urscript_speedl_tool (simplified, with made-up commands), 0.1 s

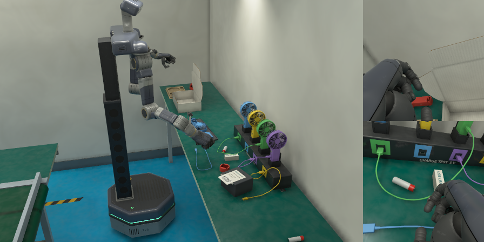R 102 984 1728, 10 91 39, 97 0 -24, 15, tips 17 26 106, 17 68 108, 6 44 74, -10 40 66, -21 39 60. L -104 746 2558, 46 89 -7, -77 36 -52, 17, tips 17 -25 106, 17 -70 108, 6 -44 74, -10 -41 66, -21 -39 60. Base. Camera 1051, -2 43 90, 100 4 0

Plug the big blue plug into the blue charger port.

right: speedl(in_tool([0.092, -0.028, 0.067, 0.24, -0.03, -0.54]), a=5)
right: rq_move(215)
right: set_thumb([0.000, 0.000, 0.000])
right: set_index([0.000, 0.000, 0.000])
right: set_middle([0.000, 0.000, 0.000])
right: set_ring([0.000, 0.000, 0.000])
right: set_little([0.000, 0.000, 0.000])
left: speedl(in_tool([0.000, 0.000, 0.000, 0.00, 0.00, 0.00]), a=5)
left: rq_move(210)
left: set_thumb([0.000, 0.000, 0.000])
left: set_index([0.000, 0.000, 0.000])
left: set_middle([0.000, 0.000, 0.000])
left: set_ring([0.000, 0.000, 0.000])
left: set_little([0.000, 0.000, 0.000])
set_base([0.000, 0.000, 0.00])
